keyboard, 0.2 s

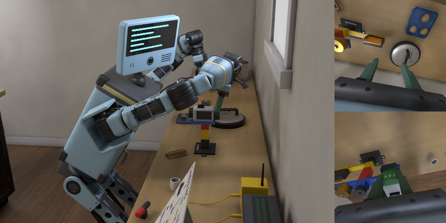R 204 537 1556, -26 97 3, -15 -1 -99, 35. L 172 492 1937, 21 98 -4, 16 1 99, 58. Base. Camera 792, -1 33 94, 100 3 0

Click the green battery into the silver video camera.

R> r1 x11
